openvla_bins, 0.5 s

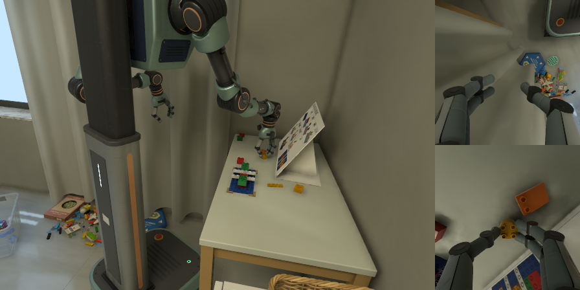R 235 45 1295, -6 92 40, 88 -14 45, 22, tips 0 -20 145, 12 20 146, -12 18 146. L -284 -149 1390, 10 74 67, -72 51 -46, 43, tips 0 31 145, 12 -30 147, -12 -30 147. Base. Camera 569, 6 -92 -40

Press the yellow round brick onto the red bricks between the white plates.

124 101 105 139 144 125 15 128 130 126 128 126 127 128 126 127 128 128 128 128 128 128 88 128 128 128 128 128 128 128 128 128 128 128 128
